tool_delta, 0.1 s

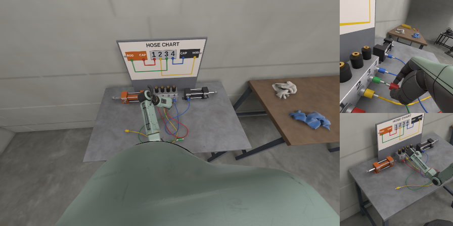R -27 741 554, 1 94 35, 100 0 -1, 5, tips 19 39 148, 22 72 150, 8 54 77, -13 51 67. Base. Head -20 57. Camera 831, 0 84 54, 100 0 0

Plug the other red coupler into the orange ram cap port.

R494435498503499496495t504518494i502483494m500500500r500500500 B500500500
